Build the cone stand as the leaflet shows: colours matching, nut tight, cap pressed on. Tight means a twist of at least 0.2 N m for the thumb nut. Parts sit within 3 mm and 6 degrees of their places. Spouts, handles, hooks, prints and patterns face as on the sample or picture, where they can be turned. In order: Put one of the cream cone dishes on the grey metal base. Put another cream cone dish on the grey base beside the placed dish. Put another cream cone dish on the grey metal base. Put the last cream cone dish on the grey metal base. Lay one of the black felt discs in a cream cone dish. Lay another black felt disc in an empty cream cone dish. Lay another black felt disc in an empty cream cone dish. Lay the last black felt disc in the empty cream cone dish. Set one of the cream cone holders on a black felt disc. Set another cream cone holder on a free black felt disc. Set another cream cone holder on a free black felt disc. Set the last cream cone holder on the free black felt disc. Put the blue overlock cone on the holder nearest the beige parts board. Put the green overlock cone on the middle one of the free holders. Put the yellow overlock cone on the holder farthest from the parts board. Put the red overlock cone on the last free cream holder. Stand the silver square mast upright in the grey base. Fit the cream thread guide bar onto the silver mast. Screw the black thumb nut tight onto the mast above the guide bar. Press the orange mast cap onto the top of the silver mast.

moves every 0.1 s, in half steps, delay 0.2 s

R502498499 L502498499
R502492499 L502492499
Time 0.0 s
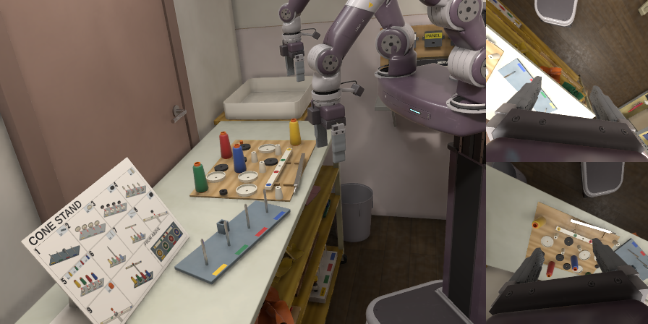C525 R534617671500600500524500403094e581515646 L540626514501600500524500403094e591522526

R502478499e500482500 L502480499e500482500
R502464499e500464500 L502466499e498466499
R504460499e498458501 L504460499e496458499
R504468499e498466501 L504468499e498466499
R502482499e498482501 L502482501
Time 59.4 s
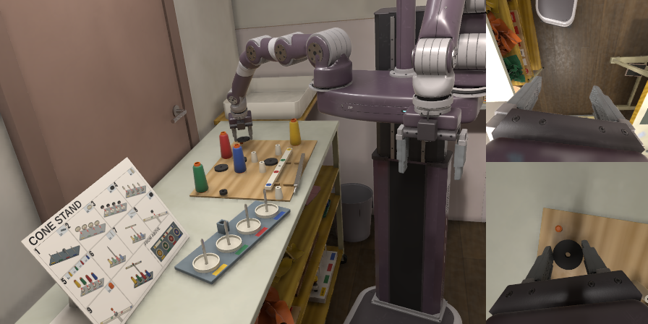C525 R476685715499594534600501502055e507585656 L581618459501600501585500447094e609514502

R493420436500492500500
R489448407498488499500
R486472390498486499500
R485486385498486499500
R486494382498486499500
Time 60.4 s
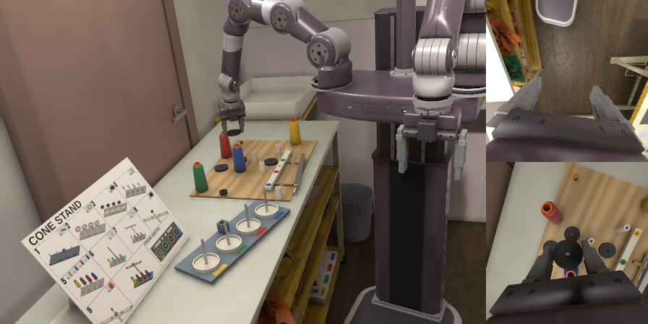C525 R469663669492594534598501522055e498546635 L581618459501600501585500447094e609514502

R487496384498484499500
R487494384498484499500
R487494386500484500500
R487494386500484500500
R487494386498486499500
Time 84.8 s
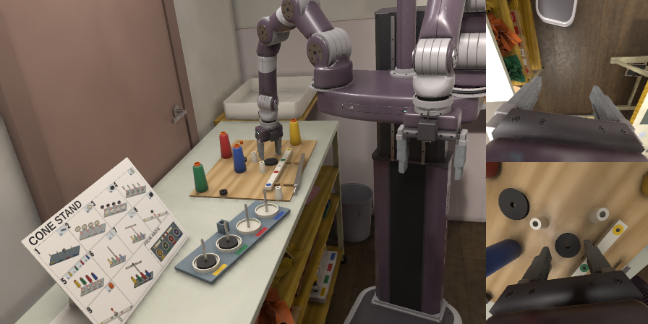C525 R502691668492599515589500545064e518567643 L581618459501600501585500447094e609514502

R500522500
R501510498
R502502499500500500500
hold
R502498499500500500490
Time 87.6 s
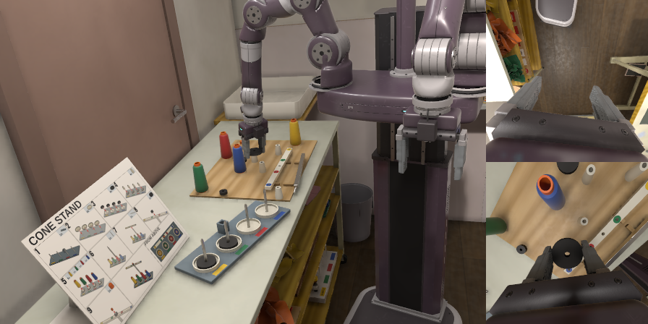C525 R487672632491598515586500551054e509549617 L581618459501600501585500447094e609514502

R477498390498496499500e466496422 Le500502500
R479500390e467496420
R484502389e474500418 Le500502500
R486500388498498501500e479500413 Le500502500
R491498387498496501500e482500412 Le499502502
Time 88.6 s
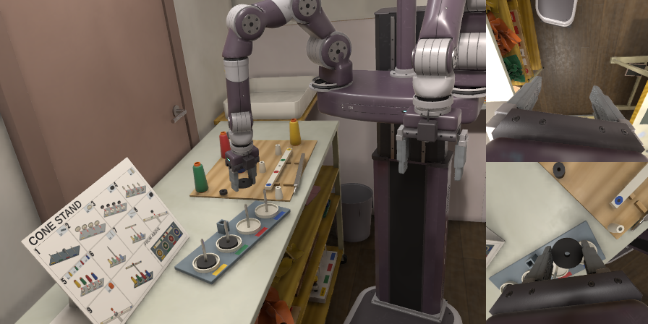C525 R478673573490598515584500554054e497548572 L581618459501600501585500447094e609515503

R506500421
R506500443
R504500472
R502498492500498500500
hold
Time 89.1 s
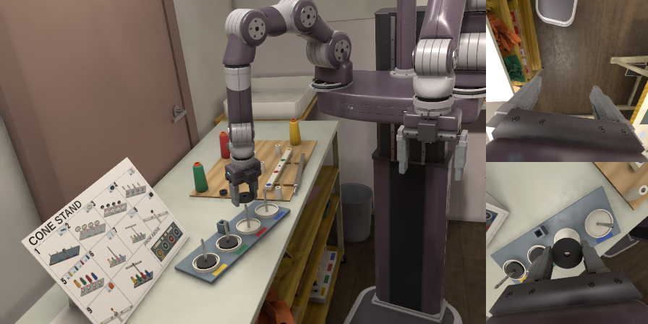C525 R479673552490598515583500556054e498548554 L581618458501600501585500447094e609514503

hold
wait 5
R501498502
hold
hold
hold
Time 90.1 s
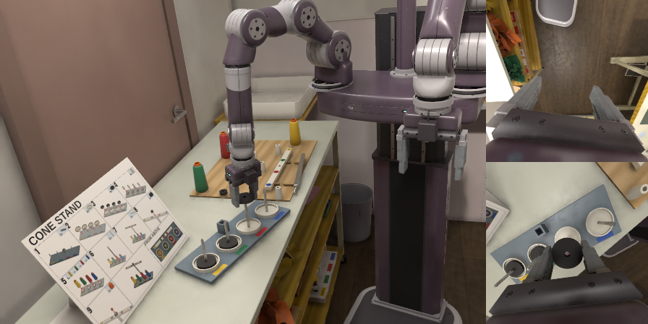C525 R479673551490598515583500556054e498548553 L581618459501600501585500447094e609514503

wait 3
R503510503
R503520503
R502520501
R502516501
R502514501
R502514501
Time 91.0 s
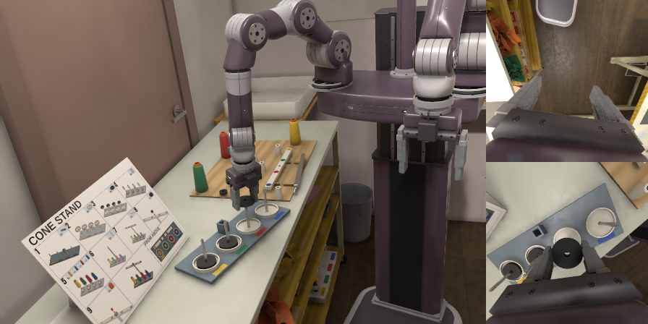C525 R479676552490598515583500556054e498552552 L581618459501600501585500447094e609515503

R502520501
R501530502
R501546502
R502554501
R502548501
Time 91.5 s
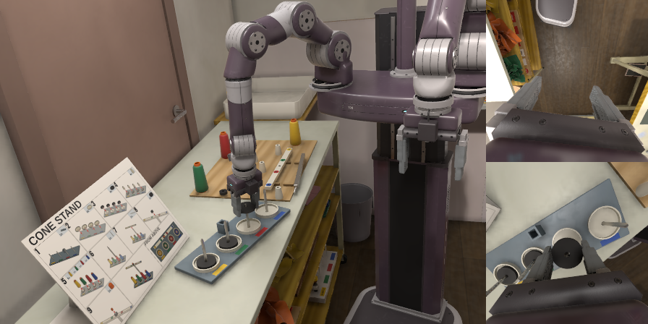C525 R479682552490598515583499556054e497557552 L581618459501600501585500447094e609514503

R502532501499500502510
R502516501
hold
hold
hold
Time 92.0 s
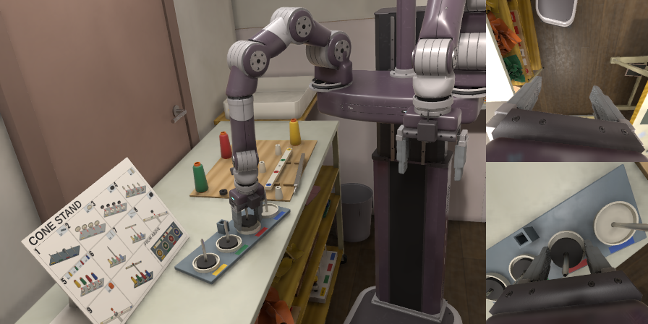C525 R479693552490598515583500556064e497568552 L581618459501600501585500447094e609514503

hold
hold
hold
hold
R501478502
R501452502
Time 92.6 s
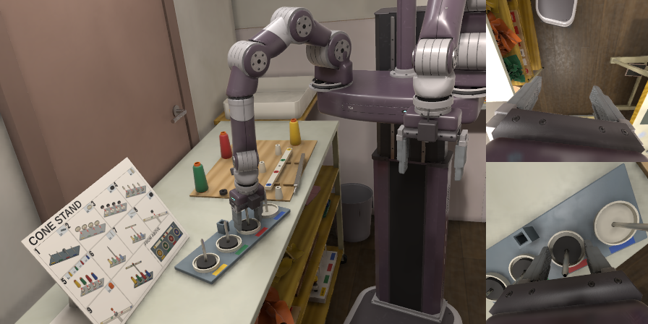C525 R479693552490598515583500556064e497568552 L581618459501600501585500447094e609515503

R502424507
R503410520
R500418552
R497438582
R498464603
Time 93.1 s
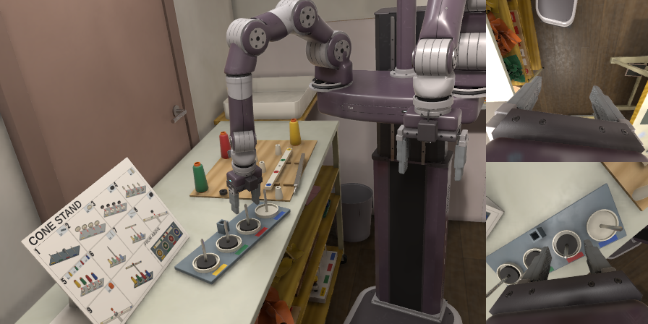C525 R479676554489598514583501556064e498554554 L581618459501600501585500447094e609514503

R497482613
R496490615
R496492615
R496492615500500500500
R494490615
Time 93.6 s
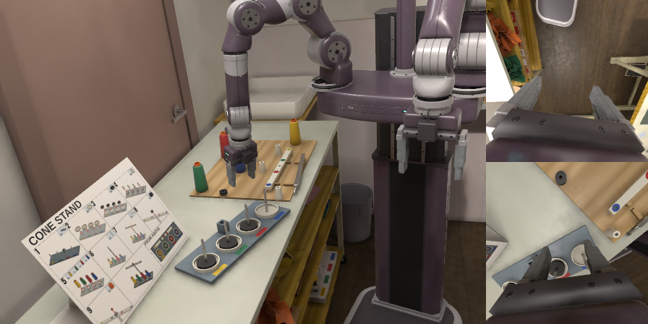C525 R477669582490598514583501556064e498545575 L581618459501600501585500447094e609515503

R494490615
R496490615
R496490615
R494490615
R494492615
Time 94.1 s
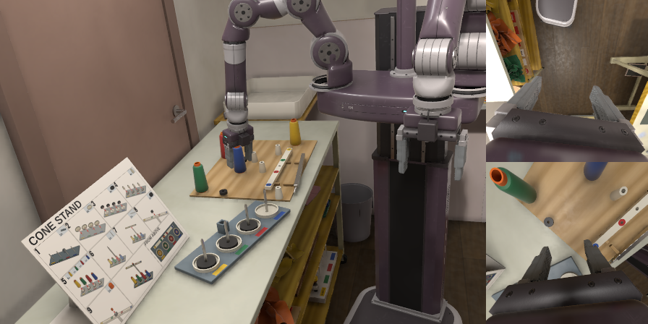C525 R475667612490599513583501556064e498543599 L581618459501600501585500447094e609515503

R494492615
R494490615
R495490613
R497492591
R498494566
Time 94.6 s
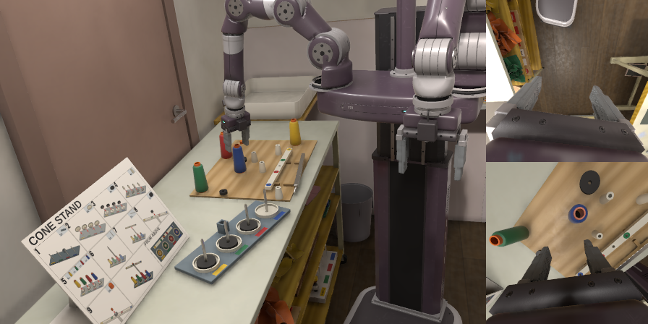C525 R473665642490599514583501556064e496542623 L581618459501600501585500447094e609515503

R498494551
R498494549e509506526
R494494559
R495494582500500500500
R492496602
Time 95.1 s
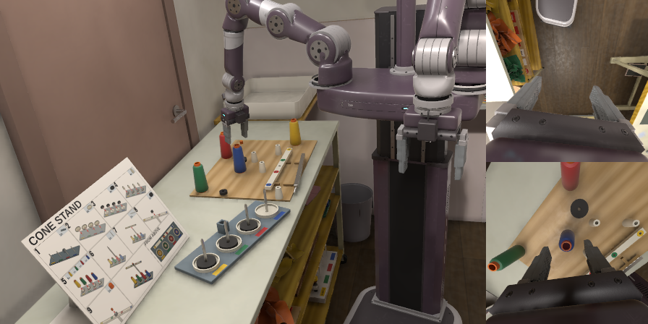C525 R473666657491598515583500556064e496542635 L581618459501600501585500447094e609514502

R495530596
R497558582
R500584550
R500590521
R501576504
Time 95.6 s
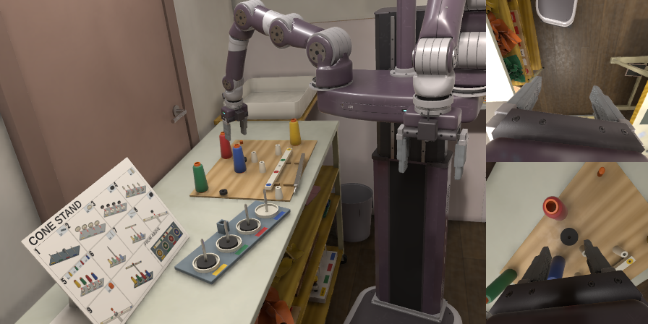C525 R470673680490599513583501556064e501553647 L581618459501600501585500447094e609514503

R502552499
R503526497
hold
hold
hold
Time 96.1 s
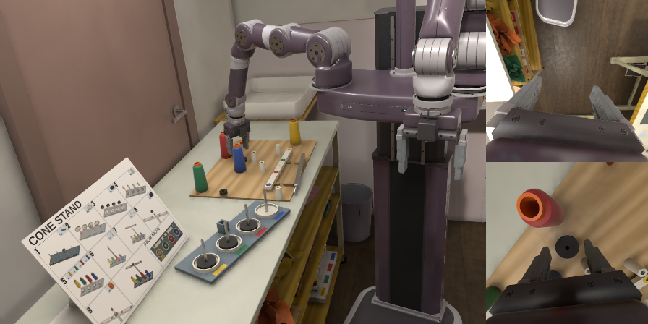C525 R470688682490599514583500556064e500570650 L581618459501600501585500447094e609514503

hold
hold
R501498498
hold
hold
R502498499
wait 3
R502510499500506500500
R505522497500510500500
R505532495499512502500
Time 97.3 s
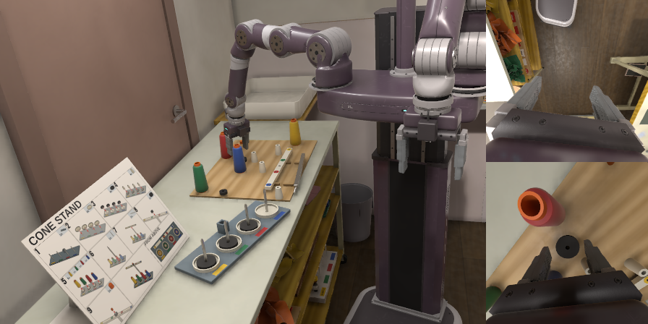C525 R470688681490598514583500556064e499570650 L581618459501600501585500447094e609514503

R505536495499512502500
R503530497
R503522497500504500500
R502512499
hold
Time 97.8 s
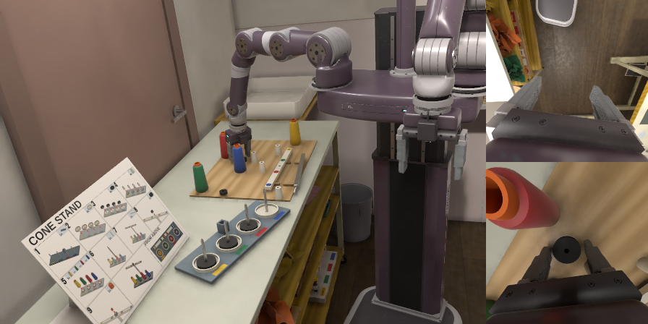C525 R471696681491598515587501548064e499577650 L581618459501600501585500447094e609514503

hold
R502498501500500500490
hold
hold
hold
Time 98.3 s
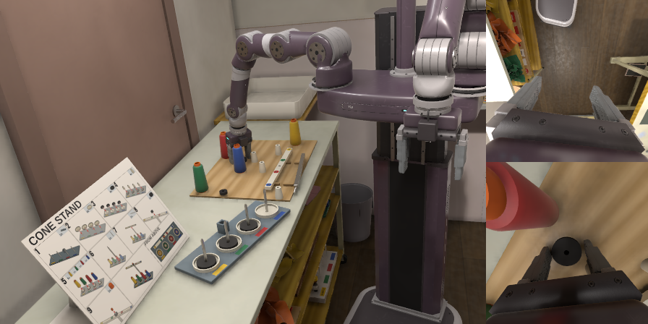C525 R471697681491599515588501548056e499579650 L581618459501600501585500447094e609514503

hold
hold
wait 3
R501498498500500500507
hold
hold
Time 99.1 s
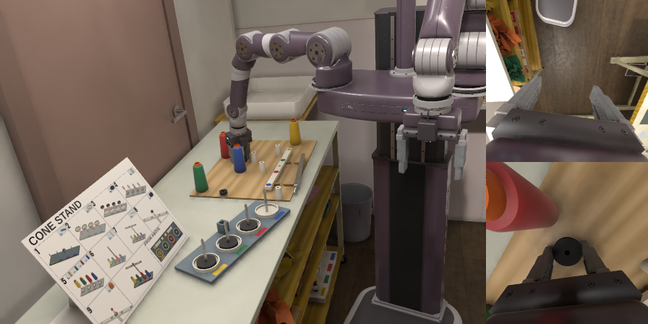C525 R471697681491599515588501548054e499579650 L581618459501600501585500447094e609514503

hold
R502498501499502502500
R502498501499508502500
R504498501500516500500
R502498499500522500500
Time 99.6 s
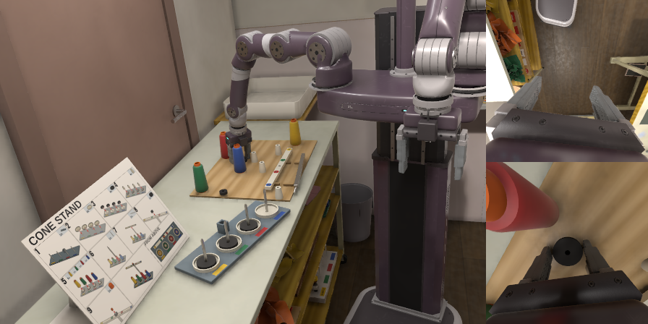C525 R471697681491599515588501547061e499579650 L581618459501600501585500447094e609514503

R502498499500528500500
R502498499500530500500
R502498501502530501500
R502498501502530501500
R502498499500524500500
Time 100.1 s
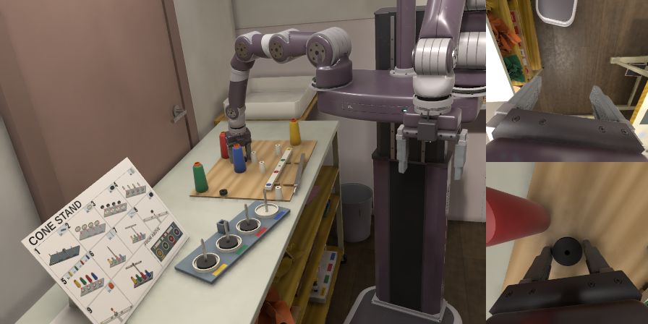C525 R471697681495599516597501525061e498579649 L581618459501600501585500447094e609514503

R502498499500518500500
R502498499500510500500
hold
hold
R502498501500500500493
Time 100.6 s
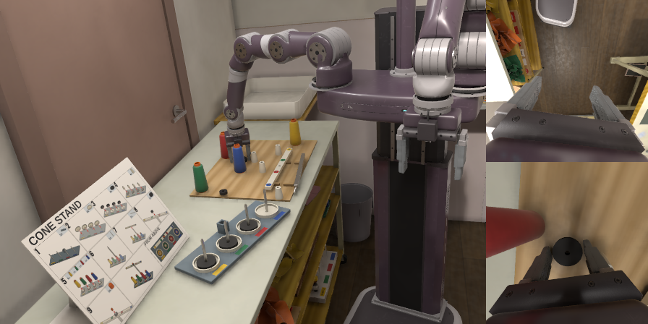C525 R471697681497598517600501508061e497580648 L581618459501600501585500447094e609514503

hold
hold
hold
hold
hold
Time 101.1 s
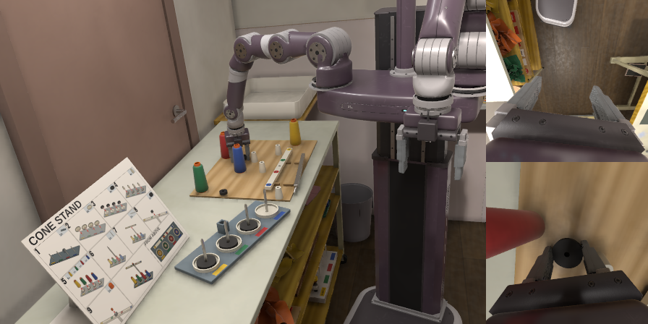C525 R471697681498598517600501508054e497580648 L581618459501600501585500447094e609514503

hold
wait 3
R502478499
R501452498
R501424498
R503406497
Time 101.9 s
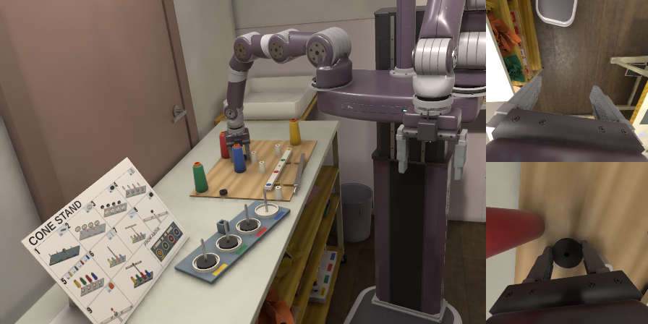C525 R471696681498598517600501508054e497578648 L581618459501600501585500447094e609514503

R506394485
R509398467
R516422436
R521452410
R521478396
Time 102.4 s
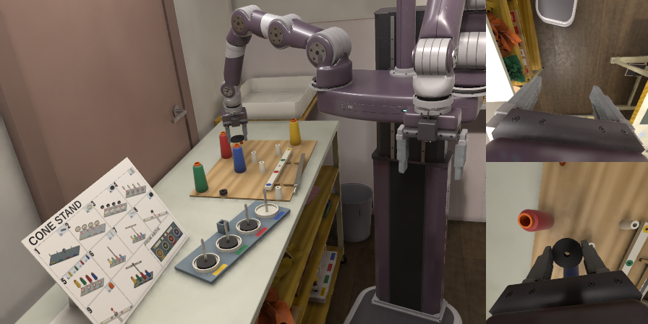C525 R472672678497598518600502508054e498555645 L581618459501600501585500447094e609514503

R522492394
R527500391e484482446
R529502390496502499500e481486443
R530502388 Le499496498
R530500388
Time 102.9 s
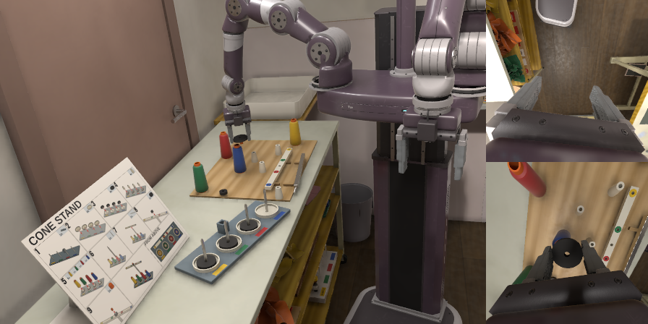C525 R477666653497598519600501508054e496543631 L581618459501600501585500447094e609515503

R529500385
R528500387501500498500
R527500389
R527500389
R527500389
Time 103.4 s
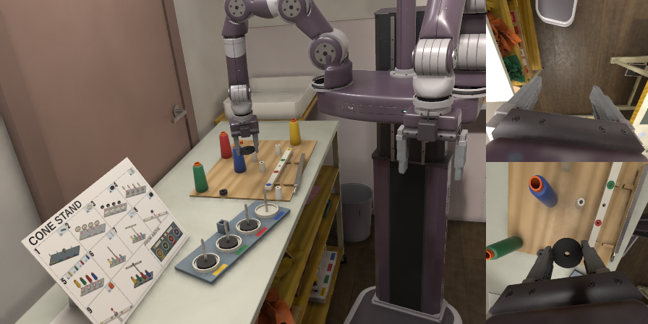C525 R483666623498598518600501508054e496541610 L581618459501600501585500447094e609514502

R526500389
R525498391
R527498391
R524504395
R522512400
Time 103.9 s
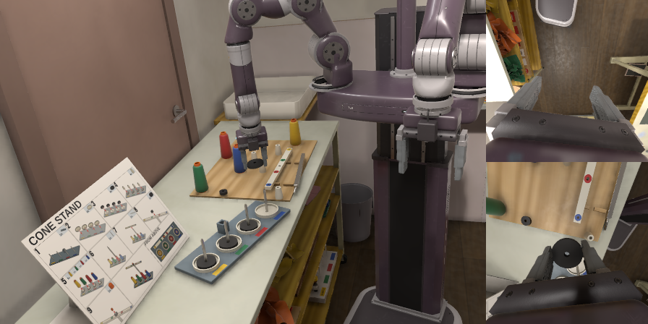C525 R489666594498598518600501508054e498540585 L581618459501600501585500447094e609514502

R517524426
R512534460
R506526485
R503510497
R502502501498500499500
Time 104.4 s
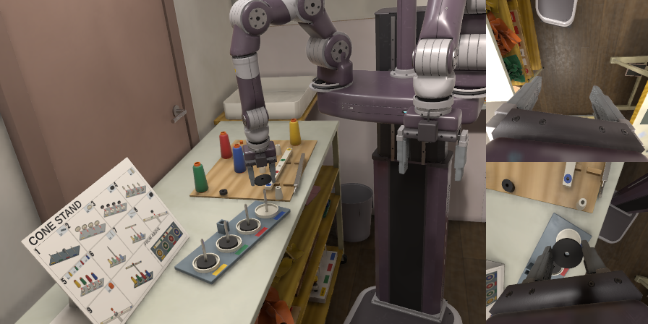C525 R494671572498598518600501507054e501545565 L581618458501600501585500447094e609514503

R502500501
hold
hold
R502498501
hold
